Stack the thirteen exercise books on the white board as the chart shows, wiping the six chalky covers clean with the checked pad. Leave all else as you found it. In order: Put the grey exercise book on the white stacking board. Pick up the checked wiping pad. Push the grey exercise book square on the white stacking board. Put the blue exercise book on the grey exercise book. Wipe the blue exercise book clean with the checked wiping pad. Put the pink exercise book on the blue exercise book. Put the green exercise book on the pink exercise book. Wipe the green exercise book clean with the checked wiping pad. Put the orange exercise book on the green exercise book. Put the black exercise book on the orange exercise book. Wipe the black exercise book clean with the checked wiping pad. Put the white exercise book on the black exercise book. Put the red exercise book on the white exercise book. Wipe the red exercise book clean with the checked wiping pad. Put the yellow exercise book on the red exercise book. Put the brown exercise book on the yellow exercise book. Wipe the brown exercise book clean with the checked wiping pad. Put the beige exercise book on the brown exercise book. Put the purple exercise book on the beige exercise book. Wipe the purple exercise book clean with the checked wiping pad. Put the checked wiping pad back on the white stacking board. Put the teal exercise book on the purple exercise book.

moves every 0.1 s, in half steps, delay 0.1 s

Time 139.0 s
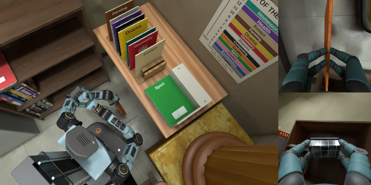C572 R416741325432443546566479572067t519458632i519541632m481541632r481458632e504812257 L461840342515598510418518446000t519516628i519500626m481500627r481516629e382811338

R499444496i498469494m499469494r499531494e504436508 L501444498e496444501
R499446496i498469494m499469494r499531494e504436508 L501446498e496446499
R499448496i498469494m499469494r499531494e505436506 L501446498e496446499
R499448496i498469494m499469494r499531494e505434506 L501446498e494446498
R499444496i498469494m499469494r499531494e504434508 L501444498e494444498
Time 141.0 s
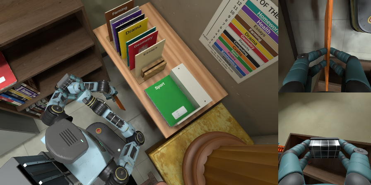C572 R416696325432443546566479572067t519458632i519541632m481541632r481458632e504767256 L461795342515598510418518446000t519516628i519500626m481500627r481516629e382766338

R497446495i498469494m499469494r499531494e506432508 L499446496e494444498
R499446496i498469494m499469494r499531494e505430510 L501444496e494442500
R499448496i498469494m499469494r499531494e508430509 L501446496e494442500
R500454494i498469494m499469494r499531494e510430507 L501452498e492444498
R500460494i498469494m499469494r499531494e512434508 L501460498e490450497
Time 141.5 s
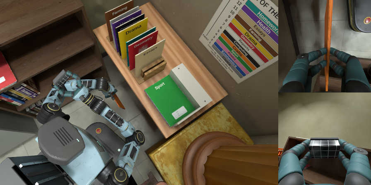C572 R416685325432443546566479572067t519458632i519541632m481541632r481458632e504755256 L461784342515598510418518446000t519516628i519500626m481500627r481516629e382754338

R500468494i498469494m499469494r499531494e510446507 L501470498e492460498
R499478496i498469494m499469494r499531494e507458511 L501478498e494472500
Ri498469494m499469494r499531494e507470513 L499486497
R497494495i498469494m499469494r499531494
Ri498469494m499469494r499531494
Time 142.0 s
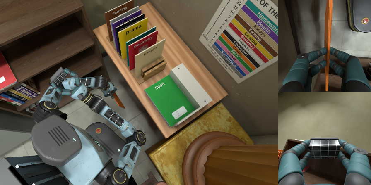C572 R416680325432443546566479572067t519458632i519541632m481541632r481458632e505750256 L461779342515598510418517446000t519516628i519500626m481500627r481516629e381749337

Ri498469494m499469494r499531494
Ri498469494m499469494r499531494 L501498496
Ri498469494m499469494r499531494
Ri498469494m499469494r499531494 Li500514491
Ri498469494m499469494r499531494
R500494494i498469494m499469494r499531494e507478511 L501494498e496492501
R500486494i498469494m499469494r499531494e507470511 L501486498e496484501
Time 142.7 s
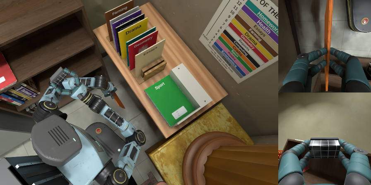C572 R416680325432443546566479572067t519458632i519541632m481541632r481458632e504750256 L461779342515598510418518446000t519516628i519500626m481500627r481516629e381749337

R500476494i498469494m499469494r499531494e507460511 L501476498e496474501
R497466495i498469494m499469494r499531494e507450513 L501466496e494464500
R497456495i498469494m499469494r499531494e507440513 L499456496e494456500
R497446495i498469494m499469494r499531494e504434514 L499446496e496448501
R500438494i498469494m499469494r499531494e502430513 L499436497e497444501
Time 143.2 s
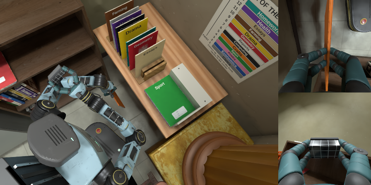C572 R416672325432443546566479572067t519458632i519541632m481541632r481458632e504743256 L461772342515598510418518446000t519516628i519500626m481500627r481516629e381742337

R500436494i498469494m499469494r499531494e502428513 L501434498e499442502
R498436493i498469494m499469494r499531494e504428514 L501436496e497442501
R498442493i498469494m499469494r499531494e504428514 L501440496e496442501
R498444493i498469494m499469494r499531494e507428513 L501444496e496442501
R498446493i498469494m499469494r499531494e507428513 L501444498e496442501
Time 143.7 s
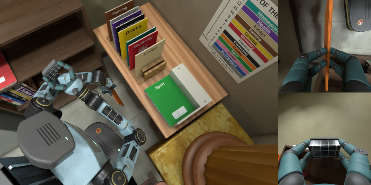C572 R416660325432443546566479572067t519458632i519541632m481541632r481458632e504732256 L461759342515598510418518446000t519516628i519500626m481500627r481516629e382731338

R498446493i498469494m499469494r499531494e509428513 L501446498e494442500
R498446493i498469494m499469494r499531494e509426513 L501444496e494444500
R498446493i498469494m499469494r499531494e509426513 L501446496e494442500
R498444493i498469494m499469494r499531494e509424513 L501444496e494442500
R498446493i498469494m499469494r499531494e510424514 L501446496e494442500
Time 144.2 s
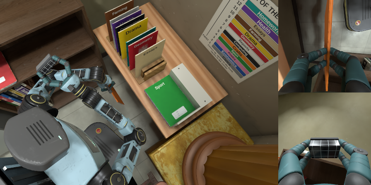C572 R416649325432443546566479572067t519458632i519541632m481541632r481458632e503721256 L461748342515598510418518446000t519516628i519500626m481500627r481516629e382720338

R498442493i498469494m499469494r499531494e508424515 L499442496e494442500
R498444493i498469494m499469494r499531494e510424516 L499444496e494442500
R498444493i498469494m499469494r499531494e510424514 L499444496e494442500
R498444493i498469494m499469494r499531494e510424514 L501444498e494442500
R498446493i498469494m499469494r499531494e510424514 L501446496e494442500
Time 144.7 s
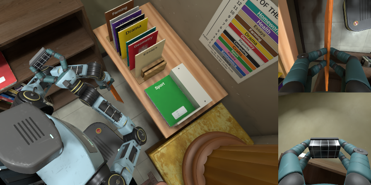C572 R416638325432443546566479572067t519458632i519541632m481541632r481458632e503712256 L461737342515598510418518446000t519516628i519500626m481500627r481516629e382711338

R496446492i498469494m499469494r499531494e510424514 L501446496e494442500
R496446492i498469494m499469494r499531494e510424514 L501446496e494442500
R498444493i498469494m499469494r499531494e510424516 L501444496e493440502
R498446493i498469494m499469494r499531494e510424514 L501446496e493442502
R499446491i498469494m499469494r499531494e510424514 L499446496e493442502
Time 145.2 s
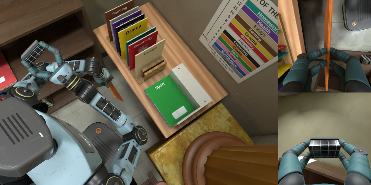C572 R416626325432443546566479572067t519458632i519541632m481541632r481458632e503699256 L461725342515598510418518446000t519516628i519500626m481500627r481516629e382697338

R499444491i498469494m499469494r499531494e508424515 L499442496e494442500
R499444491i498469494m499469494r499531494e510424516 L499444496e494442500
R496444492i498469494m499469494r499531494e510422516 L501442496e496442501
R496446492i498469494m499469494r499531494e512420516 L501446496e494442500
R496442492i498469494m499469494r499531494e510420516 L501442496e493440502
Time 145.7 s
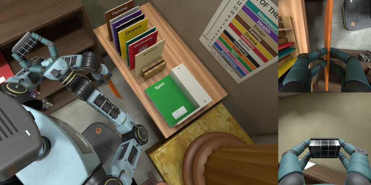C572 R416615325432443546566479572067t519458632i519541632m481541632r481458632e503688255 L461714342515598510418518446000t519516628i519500626m481500627r481516629e382686337

R499442491i498469494m499469494r499531494e512420516 L501444496e493440502
R499444491i498469494m499469494r499531494e512420516 L501444496e493440502
R497448491i498469494m499469494r499531494e516420515 L501448496e492442500
R497456491i498469494m499469494r499531494e519418514 L499456496e490442499
R497466491i498469494m499469494r499531494e519430514 L499466496e490454499
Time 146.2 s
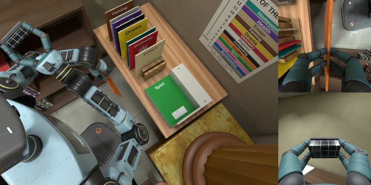C572 R416604325432443546566479572067t519458632i519541632m481541632r481458632e503677255 L461703342515598510418518446000t519516628i519500626m481500627r481516629e382675337

R497478491i498469494m499469494r499531494e516446515 L499478496e490468499
Ri498469494m499469494r499531494e511462518
R498494493i498469494m499469494r499531494
Ri498469494m499469494r499531494
Ri498469494m499469494r499531494
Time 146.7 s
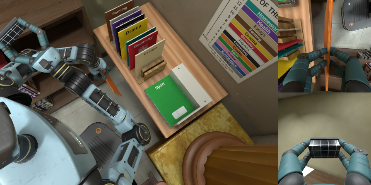C572 R416602325432443546566479572067t519458632i519541632m481541632r481458632e504673255 L461701342515598510418517446000t519516628i519500626m481500627r481516629e381671337

Ri498469494m499469494r499531494
Ri498469494m499469494r499531494
Ri498469494m499469494r499531494
R505500491501498496500i498469494m499469494r499531494 L500502494
R517500486500498492500i498469494m499469494r499531494 L495508488501500498500
R533502481501496484500i498469494m499469494r499531494 L490520478503502497500
R551504476499496475500i498469494m499469494r499531494 L481534467504502495500
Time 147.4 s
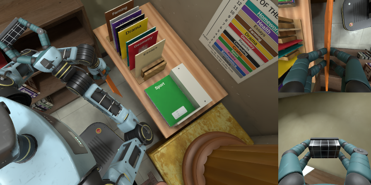C572 R418602325430445546565477572067t519458632i519541632m481541632r481458632e507671255 L460701341515598510418518446000t519516628i519500626m481500627r481516629e381672337

R566506474500496466500i498469494m499469494r499531494e649340492 L473552452504504493500
R578508472502494461500i498469494m499469494r499531494e655290472 L464568441507504490500
R586510472502494459500i498469494m499469494r499531494e639256449 L457580430508504488500
R590510473501494456500i498469494m499469494r499531494 L452586425509506486500
R592510474501494456500i498470494m499469494r499531494 L449588420509508486500
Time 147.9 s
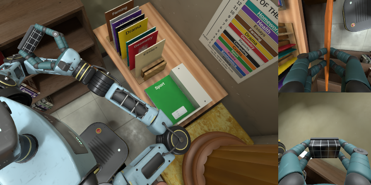C572 R434605320416466542554460574067t519458632i519541632m481541632r481458632e539635246 L453715331523596514418527449000t519516628i519500626m481500627r481516629e366672330

R592512474501494454500i498469494m499469494r499531494 L448590417509512484500
R592516474501494454500i498470494m499469494r499531494 L452586418511518485500
R593520476500494454500i498470494m499469494r499531494 L455580423515526484500
R593522476500494454500i498470494m499469494r499531494 L462562432520534483500
R591526478500494454500i498470494m499469494r499531494 L471544443523540486500
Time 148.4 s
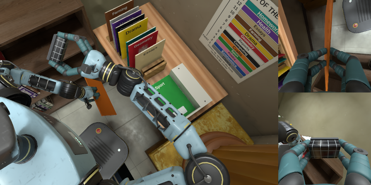C572 R452608316408492539536446576067t519458632i519541632m481541632r481458632e543602226 L444732316536592519416540463000t519516628i519500626m481500627r481516629e352669322

R591528478500492452500i498470494m499469494r499531494 L482526457527542487500
R588532479500492452500i498470494m499469494r499531494 L491512468528544490500
R590534480498494451500i498470494m499469494r499531494 L497504476528544492500
R587536481500494454500i498470494m499469494r499531494 L500498479529542494500
R587536481500494454500i498470494m499469494r499531494 L501496484529540494500
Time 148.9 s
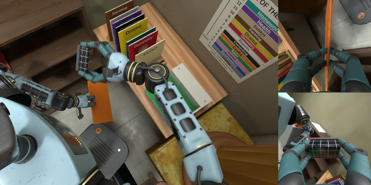C572 R469614312408521534514437576067t519458632i519541632m481541632r481458632e540591216 L442735310548585523413550498000t519516628i519500626m481500627r481516629e347666320

R586538480500494454500i498470494m499469494r499531494 L501494484531540493500
R586542480500494452500i498470494m499469494r499531494 L501494484531540493500
R585544482500494452500i498470494m499469494r499531494 L501494484533540494500
R585546482500494452500i498470494m499469494r499531494e486488525 L501494484533538495500
R584546484500494454500i498470494m499469494r499531494e491494529 L501494484533538495500
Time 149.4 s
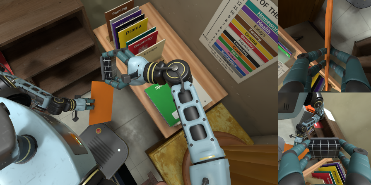C572 R486622309418548531491436576067t519458632i519541632m481541632r481458632e537586212 L443733307559577526420550532000t519516628i519500626m481500627r481516629e346664320

R582548484498494453500i498470494m499469494r499531494e497502529 L501494484535536494500
R582550484498494453500i498470494m499469494r499531494e501504532 L501494484535536494500
R582554484500494452500i498470494m499469494r499531494e505508531 L501494484537536495500
R582556485500492452500i498470494m499469494r499531494e501504532 L501494484537534495500
R582556485500492452500i498470494m499469494r499531494e500504534 L501496484537534495500
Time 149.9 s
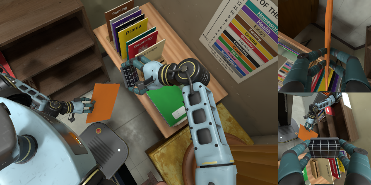C572 R501631307433569528471441575067t519458632i519541632m481541632r481458632e538587210 L443732305567569528432542560000t519516628i519500626m481500627r481516629e345663320

R581558487500494454500i498470494m499469494r499531494e502506534 L501496484539532495500
R579560487500494454500i498470494m499469494r499531494e505512533 L501494484539532495500
R579562489500494454500i498470494m499469494r499531494e507514531 L501494484539530495500
R579564489500494452500i498470494m499469494r499531494e509516532 L501494484541530496500
R579566489500494452500i498470494m499469494r499531494e509516532 L503494484541528496500
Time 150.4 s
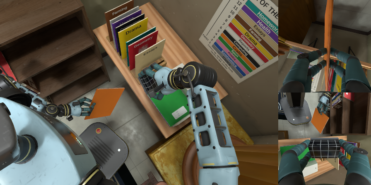C572 R519643305459588526449455573067t519458632i519541632m481541632r481458632e540590210 L443730302576558529451522584000t519516628i519500626m481500627r481516629e344663319

R579570489500494452500i498470494m499469494r499531494e506512533 L503496484542528494500
R578570491500492452500i498470494m499469494r499531494e506516533 L503496484542526494500
R576572490500492454500i498470494m499469494r499531494e506516533 L500496485544526495500
R576574490500492454500i498470494m499469494r499531494e510524535 L500494485544526495500
R576576492500494454500i498470494m499469494r499531494e510524535 L501494484544524495500
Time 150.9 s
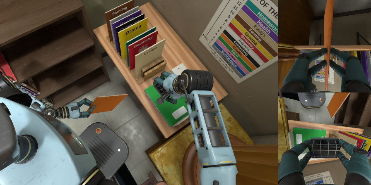C572 R534655304484596525435471570067t519458632i519541632m481541632r481458632e542593210 L444729300583548529467500594000t519516628i519500626m481500627r481516629e344663318

R576578492502494453500i498470494m499469494r499531494e513528533 L503494484544522495500
R571578493501494454500i498470494m499469494r499531494e516536536 L503494484545522495500
R565574493500494458500i498470494m499469494r499531494e516538536 L503496484545520495500
R554564494500494465500i498470494m499469494r499531494e514536538 L502496486541518496500
R544554495501494471500i498470494m499469494r499531494e510534535 L502496488537516495500
